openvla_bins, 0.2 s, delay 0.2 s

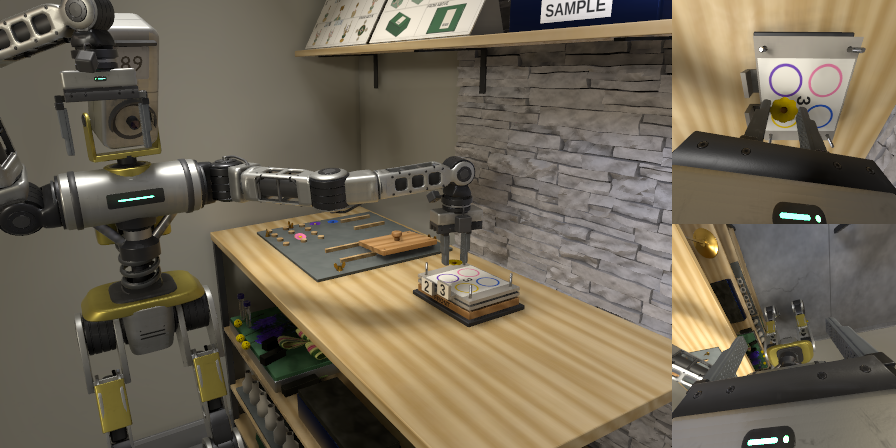R -381 -135 897, 4 96 29, -89 17 -43, 110. L 279 81 1252, 3 95 30, 97 -11 24, 37. Base. Camera 571, -4 -96 -29

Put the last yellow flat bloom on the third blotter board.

128 128 128 128 128 128 255 131 142 129 129 130 128 81 128 128 128
